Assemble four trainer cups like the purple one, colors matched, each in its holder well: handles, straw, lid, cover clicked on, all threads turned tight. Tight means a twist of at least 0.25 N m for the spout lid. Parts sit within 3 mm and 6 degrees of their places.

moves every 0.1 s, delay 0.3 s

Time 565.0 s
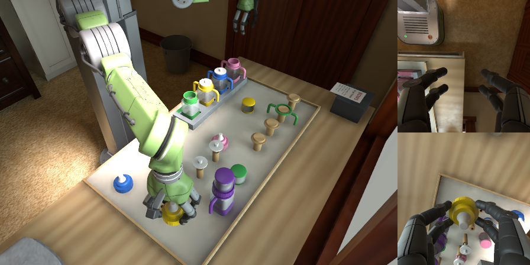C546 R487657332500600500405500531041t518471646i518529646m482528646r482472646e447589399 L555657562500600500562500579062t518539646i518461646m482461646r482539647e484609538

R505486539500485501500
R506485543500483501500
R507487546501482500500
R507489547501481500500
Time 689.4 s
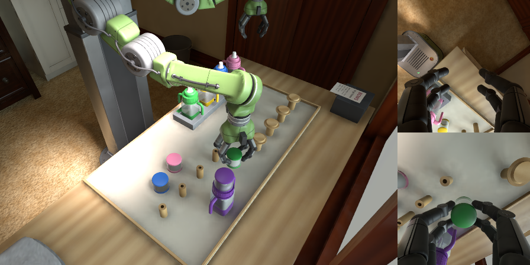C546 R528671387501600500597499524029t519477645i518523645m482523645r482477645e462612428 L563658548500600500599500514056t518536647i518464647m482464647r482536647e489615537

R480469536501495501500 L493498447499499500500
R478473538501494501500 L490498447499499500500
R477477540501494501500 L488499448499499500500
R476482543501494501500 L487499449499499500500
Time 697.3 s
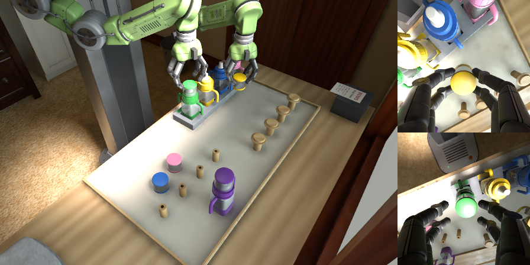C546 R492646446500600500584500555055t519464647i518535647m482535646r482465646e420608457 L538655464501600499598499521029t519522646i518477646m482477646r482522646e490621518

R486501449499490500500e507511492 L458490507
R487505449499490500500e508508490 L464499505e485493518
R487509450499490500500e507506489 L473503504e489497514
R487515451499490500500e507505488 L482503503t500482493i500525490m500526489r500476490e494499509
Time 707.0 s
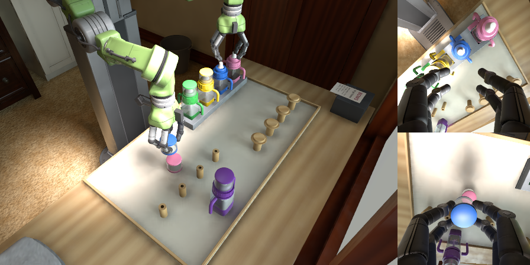C546 R481657389500600499544501590030t519477646i518524646m482523645r482477646e427602443 L531640476499600500598501521051t519534646i518466646m482466646r482534646e479597530

R519480546501498500500 L532500545
R519483547501498500500 L527501549
R519485547501498500500 L522502551
R520487547501498500500 L518504552
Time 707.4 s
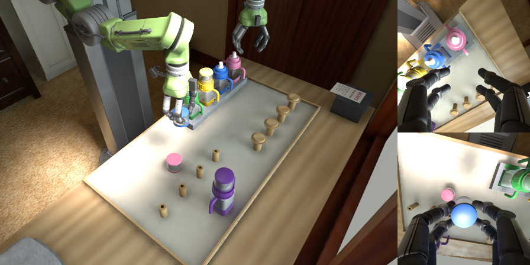C546 R489647408500600499542501591030t518478646i518524646m482523645r482478645e426600449 L550640490499600500598501521051t519534646i518466646m482466646r482534646e486596528

R520490548501498500500e508495507 L515505553
R520492548501498500500e511496507 L512506554
R521493548501498499500e514498507 L509506554
R520496548501498499500e515499508 L506508554
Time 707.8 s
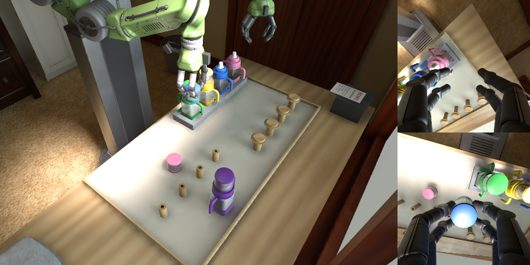C546 R498641429499600499539501592030t518478646i518524646m482523645r482478645e428598453 L560642512499600499598501521051t519534646i518466646m482466646r482534646e488595531

R520498548501498500500e517499509 L504509554
R520499548501498500500e519499510 L499510554e500500508
R520499548501498499500 L494511552e498498508
R520499547501498499500 L487511544e493501506
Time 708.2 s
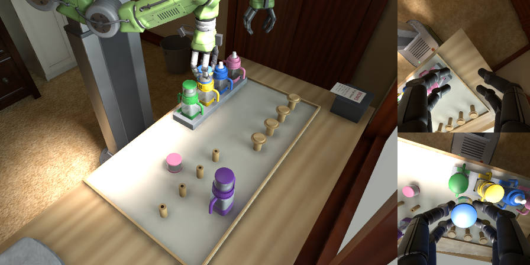C546 R508639450499600499537501593030t518478646i518524646m482523645r482478645e433596456 L565645536500600499598501521051t519534646i518466646m482466646r482534646e489595535

R519501546501498499500 L482509534
R516505540501498499500 L482507523
R513508533 L484505513
R510510524 L487503505
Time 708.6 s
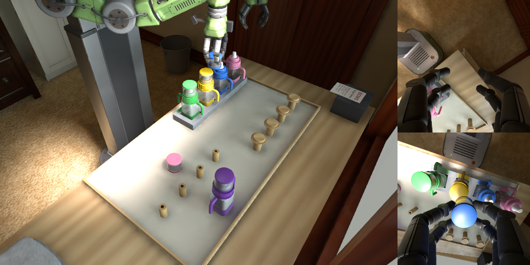C546 R518639471499600500534501594030t518478646i518524646m482523645r482478645e442596461 L561650557500600499598500521051t519534646i518466646m482466646r482534646e488595538

R507510516500499499500 L492501500
R503507509
R501504504t500516494i501474490m501476491r501524491
R500501501501500500500t500513495i501479492m501481493r501519493
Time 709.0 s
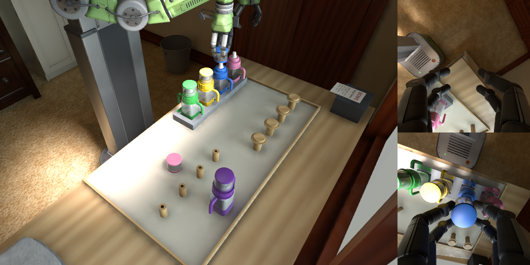C546 R523643485499600500532501595030t518478646i518524646m482523645r482478645e450597467 L556652562500600500598500521051t519534646i518466646m482466646r482534646e483596538

hold
hold
hold
hold
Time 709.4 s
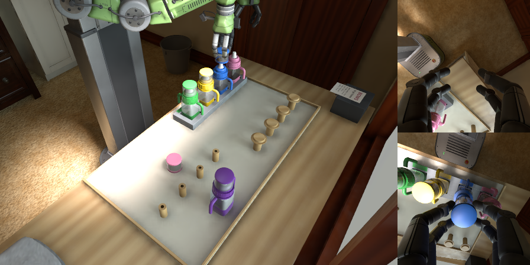C546 R524644486499600500532500595031t519477646i518524646m482523645r482477645e451598468 L556652562500600500598500521051t519534646i518466646m482466646r482534646e483596538

R498499499 L498499499
hold
R498499499
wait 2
R499501500e499496500 Le499495500
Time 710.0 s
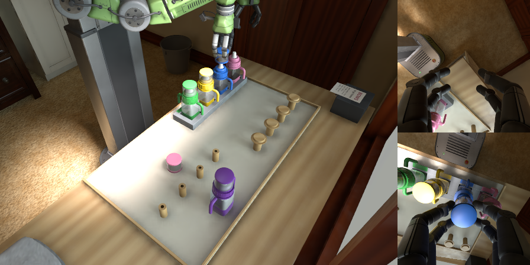C546 R524644486499600500532500595031t519477646i518524646m482523645r482477645e451598468 L555652562500600500598500521051t519534646i518466646m482466646r482534646e482596538

R498506500
R497512500 L498500500
R497517500500500499500
R498518500
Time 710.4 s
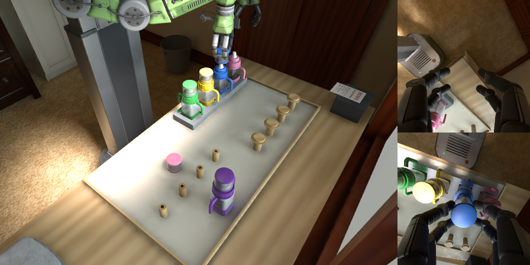C546 R524645486499600500532500595031t519477646i518524646m482523645r482477645e451597468 L556652562500600500598500521051t519534646i518466646m482466646r482534646e482595538

R498516500
R499512500
R499510500
R499510500
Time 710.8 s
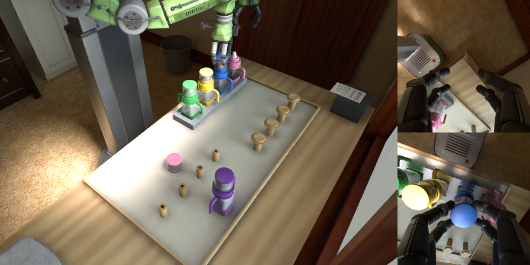C546 R524653486500600500532500595032t519477646i518524646m482523645r482477645e449601468 L555653562500600500598500521051t519534646i518466646m482466646r482534646e482595538

R498511499t499516495i501477492m501479493r501522492
R498513499t499518494i501474491m501477491r501526490
R498514499t499521492i500471488m500473489r500529488
R498513499t499522492i500469488m500472489r500530488
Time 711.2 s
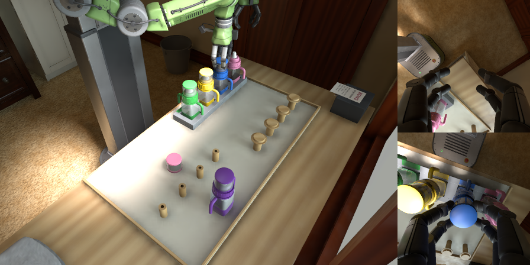C546 R524655486501600500532500595032t519476646i518524645m482523645r482476645e449602468 L555652562500600500598500521051t519534646i518466646m482466646r482534646e482595538

R498507499
R498500499i500470488m500472489
R499496499
R499493499
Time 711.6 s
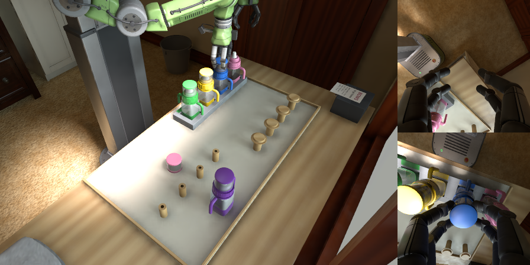C546 R524655486501600500532500595031t519477646i518524645m482523645r482477645e449602468 L555652562500600500598500521051t519534646i518466646m482466646r482534646e482595538

R498493499t499519493i500473489m500475490r500526490
R497495499t499514495i500478493m500480493r500520493
R498497500
Rt499515495
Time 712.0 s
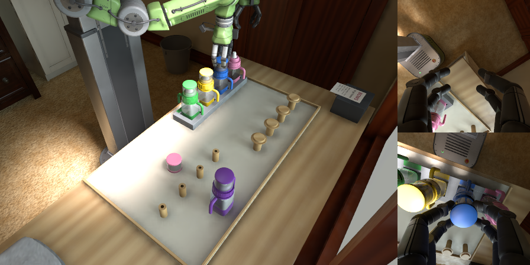C546 R524654486500600500532500595032t519477646i518524646m482523645r482477645e449602468 L556653562500600500598500521051t519534646i518466646m482466646r482534646e482595538

Ri500478492r500521493
hold
hold
R498502500
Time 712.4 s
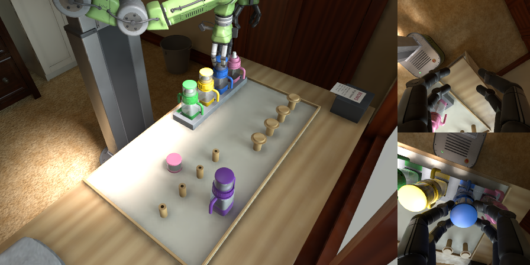C546 R524653486500600500532500595032t519476646i518525646m482523645r482476646e449601468 L555652562500600500598500521051t519534646i518466646m482466646r482534646e482595538

R498505500
R499504500
R499501499
Rt499516495i500476491m500478492r500523492
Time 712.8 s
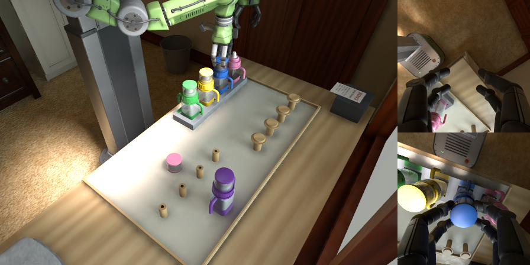C546 R524654486500600500532500595032t519476646i518525646m482523645r482476646e449601468 L555653562500600500598500521051t519534646i518466646m482466646r482534646e482595538

Rt499518493i500473489m500475490r500526490
Rt499521492i500470487m500472488r500529488
Ri500469486m500471487r500530487
Rt499516494i500476491m500478491r500523491
Rt500506498i500492498m500492498r500508498
Rt500499500i500501500m500501500r500499500
R499499500t500499500i500501500m500501500r500499500
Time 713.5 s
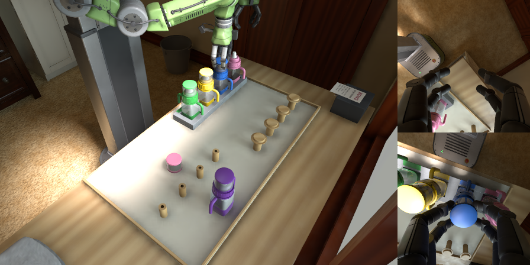C546 R524655486500600500532500595033t520476646i518525646m482524645r482476646e449602468 L555653562500600500598500521051t519534646i518466646m482466646r482534646e482595538

Rt500498500i500501500m500501500r500499500
R498499500t500498500i500502500m500502500r500498500
Rt500494500i500505500m500506500r500494500
Rt499491500i500510500m500511500r500490500
R499497500i500508500m500509500r500493500
R499487500i500504501m500505501
R498477497
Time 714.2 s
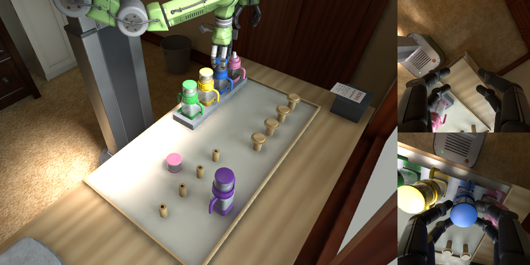C546 R524655486500600500532500595044t520470646i518530646m482529646r482471646e449602468 L555653562500600500598500521051t519534646i518466646m482466646r482534646e482595538

R493472486500498500500r500499501
R487472473500497500500
R482478462500496501500
R479487454500495501500
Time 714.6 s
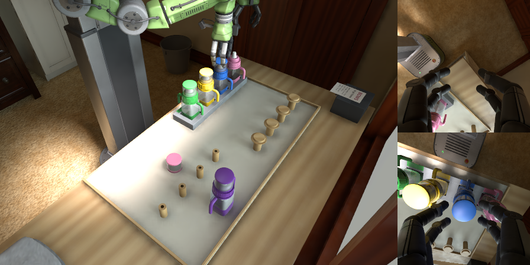C546 R523648485500600500531500595055t519465646i518536647m482536646r482465646e448599467 L555653562500600500598500521051t519534646i518466646m482466646r482534646e482595538

R478494451500495500500
R478498450499495500500
R478501451499495501500
R478504451499495501500
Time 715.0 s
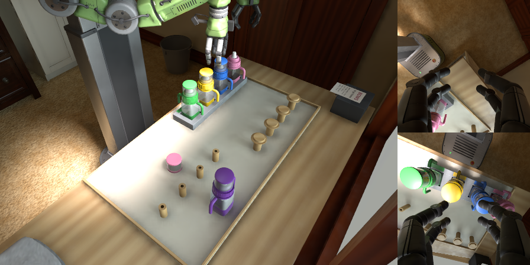C546 R517640470500600501526499597055t519464646i518536647m482536647r482464647e442597462 L555653562500600500598500521051t519534646i518466646m482466646r482534646e482595538

R478507451499494500500
R478511451499494500500e484500492
R478514451499495501500
R478518453499495501500
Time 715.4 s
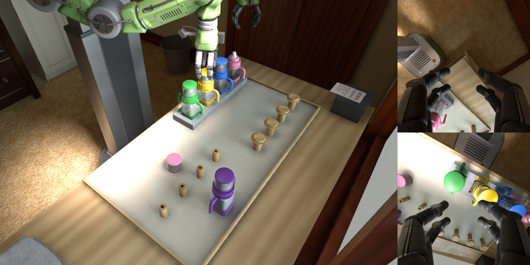C546 R508640449500600501519499598055t519464646i518536647m482536647r482464647e433598456 L555653562500600500598500521051t519534646i518466646m482466646r482534646e482595538

R479522455499495500500
R480524456499496500500
R481526458499496500500
R482529459499496500500
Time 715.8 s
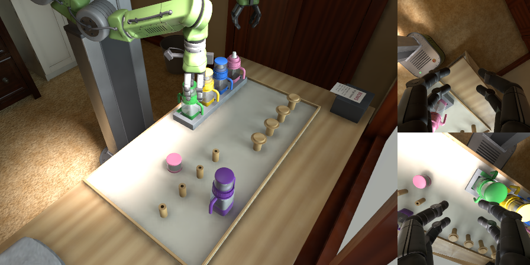C546 R497648425500600501509499600055t519464646i518536647m482536647r482464647e426600452 L555653562500600500598500521051t519534646i518466646m482466646r482534646e482595538

R482532461499496500500
R483534463499496500500
R485531468499496500500
R488527473499497499500
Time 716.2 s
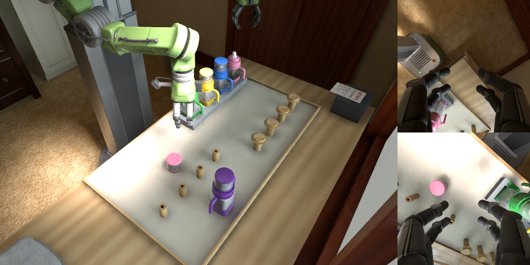C546 R490658409500600501504499600055t519464646i518536647m482536647r482464647e426602450 L555653562500600500598500521051t519534646i518466646m482466646r482534646e482595538

R491522480499498499500
R493516487
R495510492499499500500
R497505495
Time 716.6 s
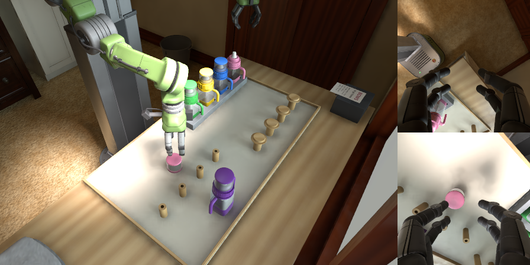C546 R483673394500600501498499600055t519464646i518536647m482536647r482464647e427606445 L555652562500600500598500521051t519534646i518466646m482466646r482534646e482595538

hold
hold
hold
hold
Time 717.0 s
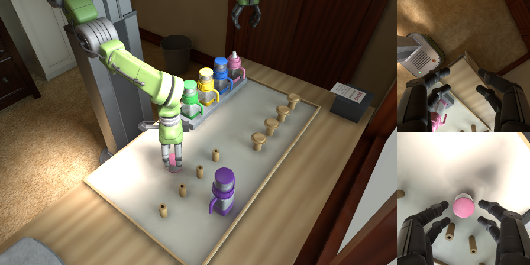C546 R482677390500600500496500600055t519464646i518536647m482536647r482464647e427607444 L555652562500600500598500521051t519534646i518466646m482466646r482534646e482595538

hold
R500500501
hold
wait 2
R499509501
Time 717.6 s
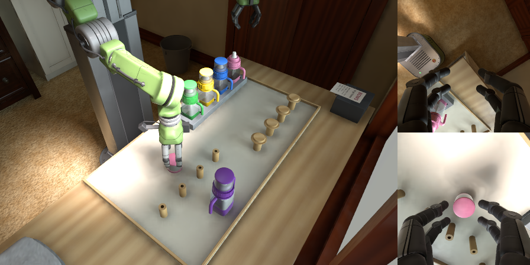C546 R482677390500600500497500600055t519464646i518536647m482536647r482464647e427607444 L555652562500600500598500521051t519534646i518466646m482466646r482534646e482595538

R499517501
R499516501
R500510500
R499506500
R499503500
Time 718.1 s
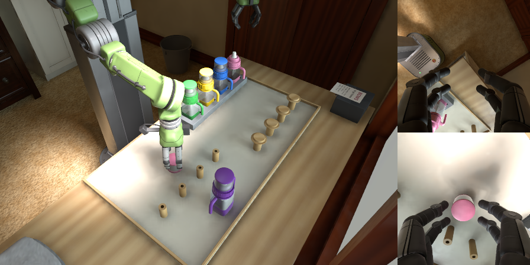C546 R482681391500600500497500600055t519464646i518536647m482536647r482464647e427608444 L555652562500600500598500521051t519534646i518466646m482466646r482534646e482595538

hold
hold
hold
Rt500505501i500494500m500494500r500506500
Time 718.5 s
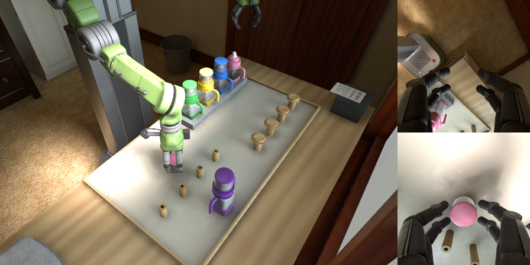C546 R482685391500600500497500600055t519464646i518536647m482536647r482464647e428609444 L555652562500600500598500521051t519534646i518466646m482466646r482534646e482595538

Rt500511501i500488500m500489500r500512500
Rt500512500i500487500m500488500r500513500
Rt500513500i500487500m500488500r500513500
Rt500504499i500494498m500496499r500505499
Rt500511496i500483494m500487495r500514495
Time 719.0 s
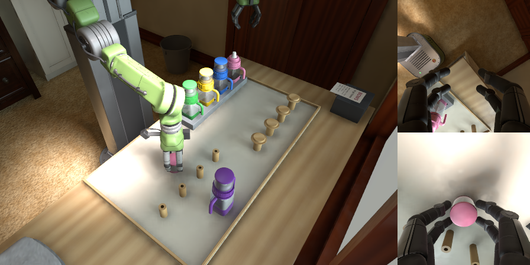C546 R482685390500600500497500600038t519473647i518527647m482527647r482474647e428609444 L555652562500600500598500521051t519534646i518466646m482466646r482534646e482595538

Rt500517493i500474489m500478491r500522490
Rr500521491
R501495503
R503485509i500476491m500481493r500519493
